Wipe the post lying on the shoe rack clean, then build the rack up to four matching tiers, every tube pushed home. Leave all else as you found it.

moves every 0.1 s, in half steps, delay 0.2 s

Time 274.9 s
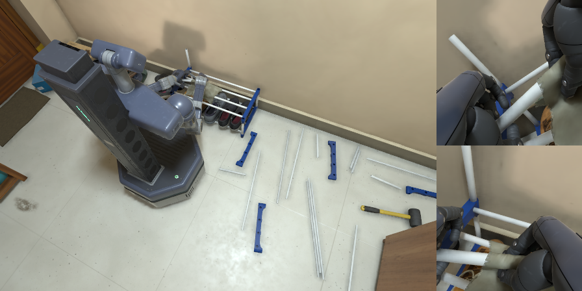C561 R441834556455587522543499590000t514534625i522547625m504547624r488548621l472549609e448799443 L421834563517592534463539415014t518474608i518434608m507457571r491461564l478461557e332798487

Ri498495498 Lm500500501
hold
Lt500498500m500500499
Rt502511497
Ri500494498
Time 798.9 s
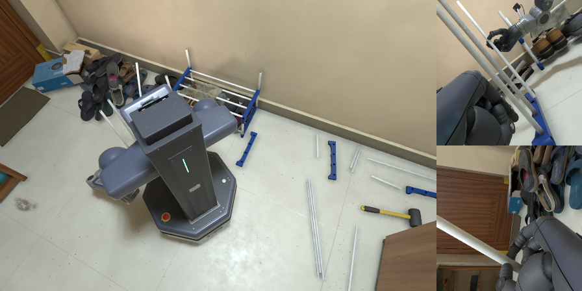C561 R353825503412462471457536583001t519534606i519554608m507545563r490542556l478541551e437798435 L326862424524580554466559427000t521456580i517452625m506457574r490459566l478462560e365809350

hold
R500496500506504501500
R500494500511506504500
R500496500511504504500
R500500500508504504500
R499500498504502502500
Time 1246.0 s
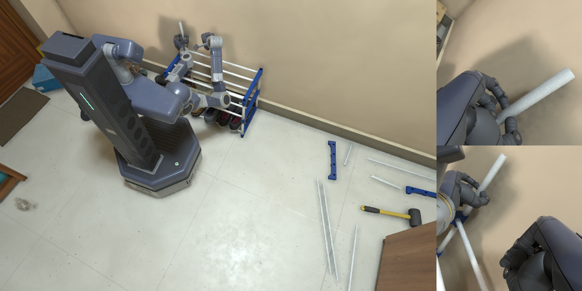C561 R463770570489594531468467589000t521544581i518548625m506543575r490540566l478538559e485781474 L427773603534504594594494466002t519465605i519440606m507455563r490457556l478458551e405777476

L482500496487504467500
L480504497486504465500
L480504497487504467500
L482502496489502468500
L488502497492502476500
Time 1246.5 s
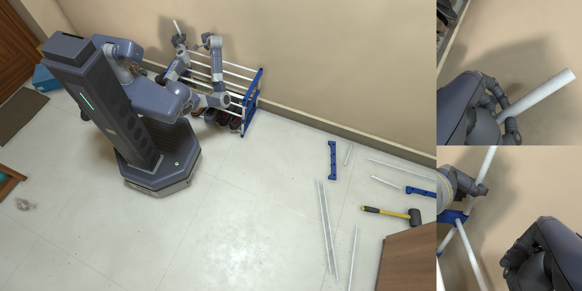C561 R463770570489594531468467589000t521544581i518548625m506543575r490540566l478538559e485781474 L423771603537502593588467465002t519465605i519441606m507455563r490457556l478458551e410769472

L492500499494502485500
L494500499
hold
hold
hold
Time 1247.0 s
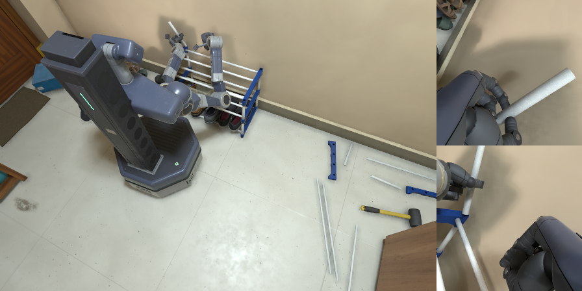C561 R463770570489594531468467589000t521544581i518548625m506543575r490540566l478538559e485781474 L421772602539501592579449467002t519465605i519441606m507455563r490457556l478458551e413761470

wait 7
L497498500500500497500
L497498500504498499500
L500498500510496503500
L498498501516494505500
L497496502526490508500
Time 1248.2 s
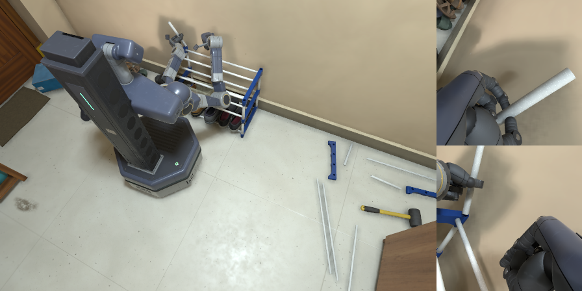C561 R463770570489594531468467589000t521544581i518548625m506543575r490540566l478538559e485781474 L421772602538499592580450466002t519465605i519441606m507455563r490457556l478458551e413762470

L497498500528490507500
L499504498520494503500
L497504500511496502500
hold
hold
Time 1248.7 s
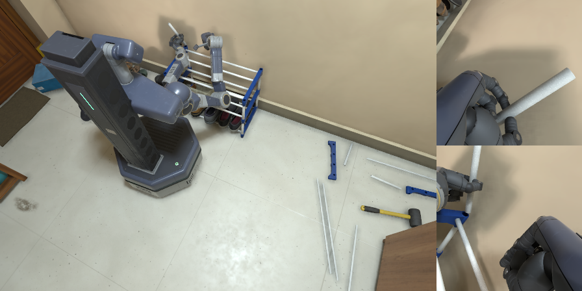C561 R463770570489594531468467589000t521544581i518548625m506543575r490540566l478538559e485781474 L420772603532483593584460464002t519465605i519441606m507455563r490457556l478458551e404778473

hold
L500502497
L502506493
L501508494
L499506498
hold
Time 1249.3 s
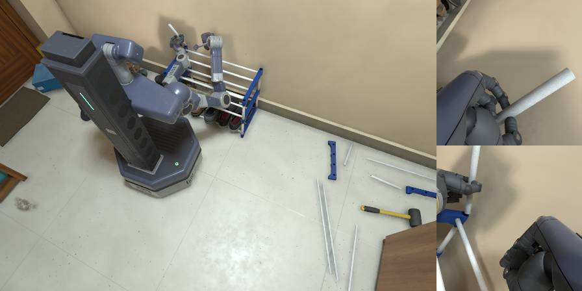C561 R463770570489594531468467589000t521544581i518548625m506543575r490540566l478538559e485781474 L420772602532482593585461464002t519465605i519441606m507455563r490457556l478458551e403780474

L499500498
L496500498
L493500500
L492500499
L493502498500500503500
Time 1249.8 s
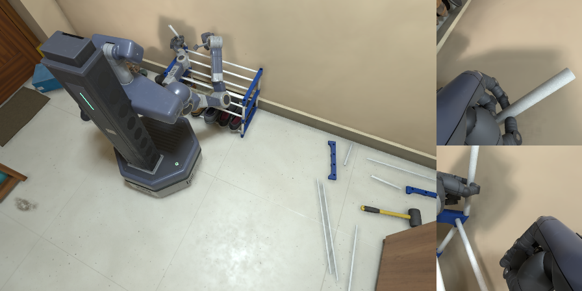C561 R463770570489594531468467589000t521544581i518548625m506543575r490540566l478538559e485781474 L420774602532482593585461464002t519465605i519441606m507455563r490457556l478458551e402781473

L504498499499500516500
L517496502497500530500
L522494503497500535500
L524494502497500535500
L524494502497500535500
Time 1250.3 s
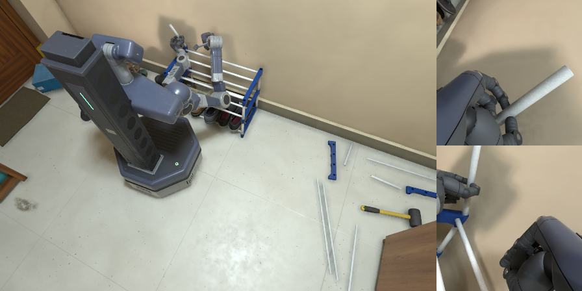C561 R463770570489594531468467589000t521544581i518548625m506543575r490540566l478538559e485781474 L421774602534487593589471464002t520465605i519441606m507455563r490457556l478458551e402781474

L524496502497500532500
L516498501499500521500
L506498501
L502502499
L499502498500500500500
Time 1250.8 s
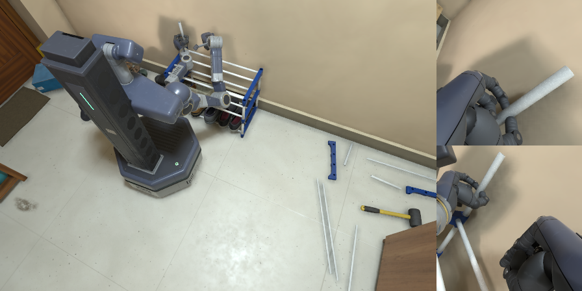C561 R463770570489594531468467589000t521544581i518548625m506543575r490540566l478538559e485781474 L427773603535500594594497465002t520465605i519441606m507455563r490457556l478458551e403779476

hold
L500502500
Lt501484491i502515492
hold
hold
hold
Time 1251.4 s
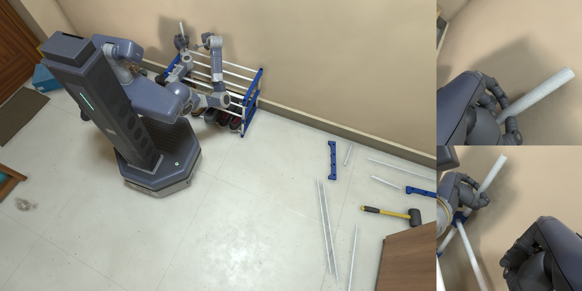C561 R463770570489594531468467589000t521544581i518548625m506543575r490540566l478538559e485781474 L428773603535501594594498465002t520465605i519441606m507455563r490457556l478458551e403779477

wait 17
Lt500484491
hold
hold
hold
hold
hold
hold
hold
hold
hold
hold
R489490506500506500500 L499504498500500500500
R476478515501512502500
R460462523504520502500 L499502498501500502500
R447450530505528504500 L502500499
R437444536505534504500
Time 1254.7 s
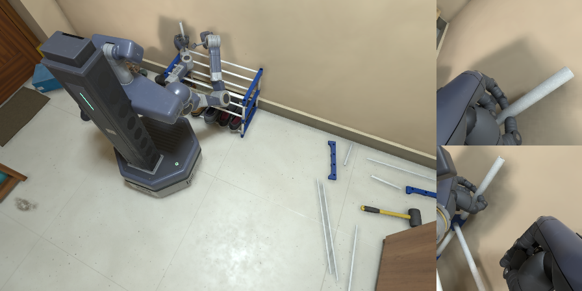C561 R461768572490594532473466590000t521544581i518548625m506543575r490540566l478538559e485780476 L428773603535501594594499465002t519465605i519440606m507455563r490457556l478458551e403779476

R433440538507536502500
R432438539507536502500
R435438540506536505500e454444562 L497500500
R435438540508536504500e449434561
R435440540507536502500
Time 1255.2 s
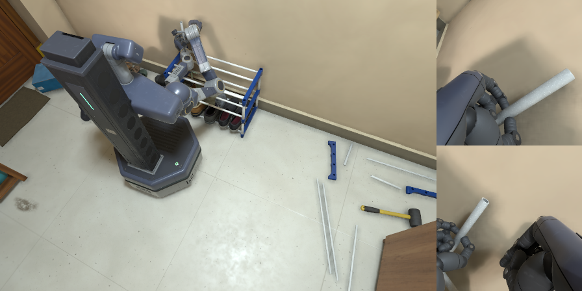C561 R445753582498592539502461592000t521544581i518548625m506543575r490540566l478538559e476771491 L428773603535501594594500465002t518465605i518440606m507455563r490457556l478458551e403779477

R439448539505534504500
R448460537505530504500
R467482535506520501500 L499500498
R483506530503512500500
R497518522
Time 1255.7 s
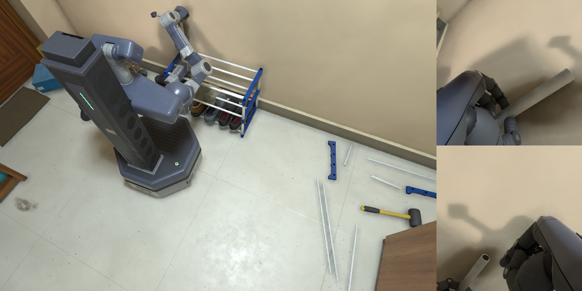C561 R429738593507590543533457584000t521544581i518548625m506543575r490540566l478538559e459753506 L428773603535501594594500465002t518465605i518440606m507455563r490457556l478458551e403779477

R501516514
R503510508
hold
hold
hold
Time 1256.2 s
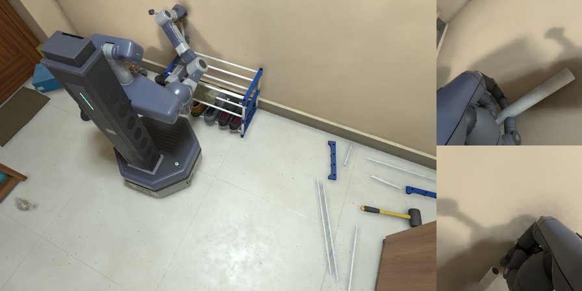C561 R427741599509590543537457582000t521544581i518548625m506543575r490540566l478538559e455752507 L428773603535501594594500465002t518465605i518440606m507455563r490457556l478458551e403779476

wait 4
R497508500
R498518501
R498520501
R499516498
R499514498
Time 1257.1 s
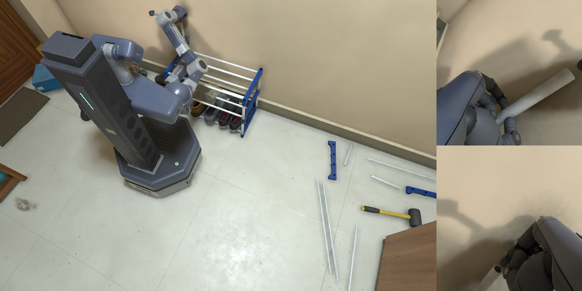C561 R427743599509590543537457582000t521544581i518548625m506543575r490540566l478538559e455754507 L428773603535501594594500465002t518465605i518440606m507455563r490457556l478458551e403779476

R500510500
hold
R500508500500502500500i499499500
hold
hold
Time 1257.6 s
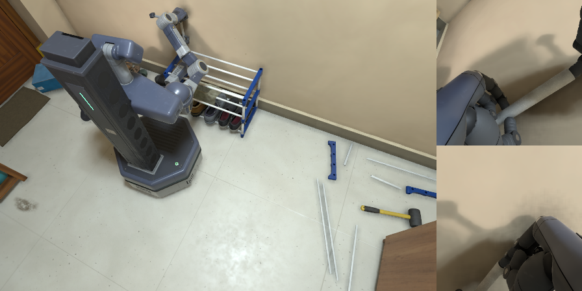C561 R427746599509589544537456582000t521544581i518549625m506543575r490540566l478538559e456756506 L428773603535501594594499465002t518465605i518440606m507455563r490457556l478458551e403779477

Ri500498499
hold
Ri500499500
Ri499500500 Lt500491496i502509495
R502510499 Lt500499500i500501500
R502512499i500497499 Lt500501500i500499500
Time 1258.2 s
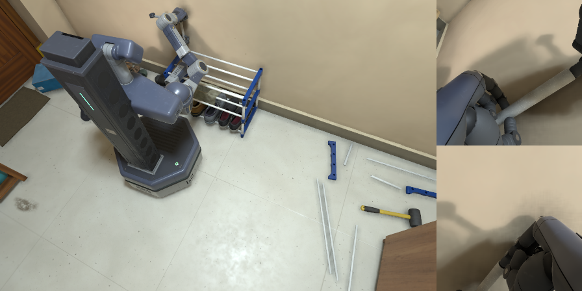C561 R427746599510589544538455581000t521544581i517549625m506543575r490540566l478538559e456756506 L428773603535501594594500465002t518465605i518440606m507455563r490457556l478458551e403779477

R502512499 Lt500502500i499498500
R503512498 L496500495t500503499i500497499
Ri500495498 L494500489t499507501i499493500m500501502r500501502l500501502
R503514498i501495498 L490498477t498510500i499492501m500501506r500502504
R500518497 L487498462m500500507r500504505l500502505
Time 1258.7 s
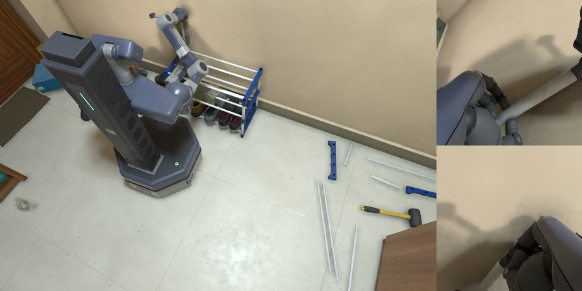C561 R427745599510589545538455581000t521544581i517550625m506543575r490540566l478538559e456756506 L428773602535501594594499465006t518468606i518438606m507455563r490457556l478458551e403780476

R500522497i500497499 L483494458501502502500t499504500m500500506r500502506l500501503
R502524499i500497499 L479486466505502504500m500500506r500501504
R503528500 L478472484509506508500t500499500l501500502
R503530500i501493498 L476456511514512515500t500499500r500500502
R502532499i501491497 L473440533517514520500r500500502
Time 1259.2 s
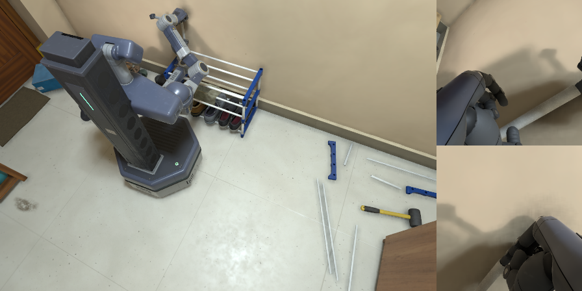C561 R427746598510588546538454581000t521544581i516553626m506543575r490540566l478538559e456757505 L424772593536499593593501464019t517477606i517430607m507456571r490460562l478460556e401783467

R503534500 L473432543521516521500r500500502l500500502
R503536500i502489496 L474430542521518524500r500500502
R501540502i502488496 L478438537519518526500
R501542502i502486495 L481446527518518527500m500500501l500500501
R503544500i503483495 L480452517516516528500
